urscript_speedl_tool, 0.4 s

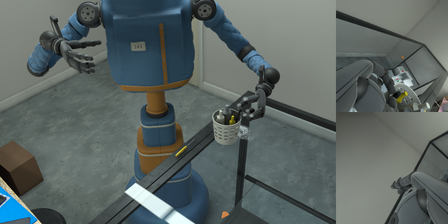R -283 508 1058, 100 2 -7, -7 10 -99, 96, tips 17 -13 122, 29 106 124, 6 107 125, -18 107 121. L 228 816 1072, -92 30 -25, -34 -30 89, 0, tips 17 -34 108, 25 -53 109, 6 -44 68, -13 -42 60. Camera 1934, -4 59 81, 100 6 0

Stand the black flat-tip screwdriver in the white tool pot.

speedl(in_tool([0.000, 0.000, 0.000, 0.00, 0.00, 0.00]), a=5) # right
rq_move(0) # right
set_thumb([0.000, 0.000, 0.000]) # right
set_index([0.000, 0.000, 0.000]) # right
set_middle([0.000, 0.000, 0.000]) # right
set_ring([0.000, 0.000, 0.000]) # right
speedl(in_tool([-0.001, -0.001, 0.000, 0.00, 0.00, 0.00]), a=5) # left
rq_move(237) # left
set_thumb([-0.002, 0.015, -0.002]) # left
set_index([0.003, -0.024, 0.000]) # left
set_middle([0.000, 0.000, 0.007]) # left
set_ring([0.000, 0.002, 0.007]) # left
